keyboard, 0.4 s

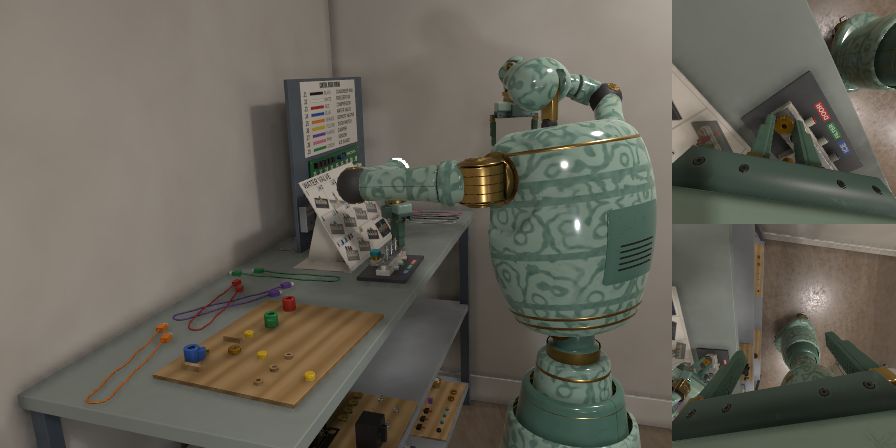R 539 205 1819, 0 100 0, 100 0 -5, 110. L 160 471 1702, 1 100 1, 37 1 -93, 26. Base. Camera 537, -1 23 97, 100 6 0

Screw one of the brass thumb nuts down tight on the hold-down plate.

L> q32 z14
